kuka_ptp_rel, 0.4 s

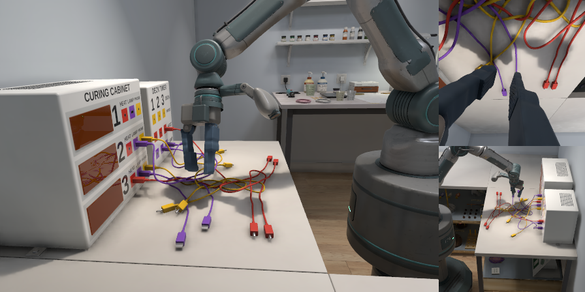R joints -35 31 96 29 51 -77, 460 415 84, -14 36 -92, -99 -9 12, 27. Torso joints 38. Base. Camera 164 904 314, 45 -84 -30, -88 -47 -3

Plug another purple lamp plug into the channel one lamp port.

PTP_REL {A1 -6.09, A2 4.30, A3 -2.20, A4 -0.10, A5 0.29, A6 -7.25}
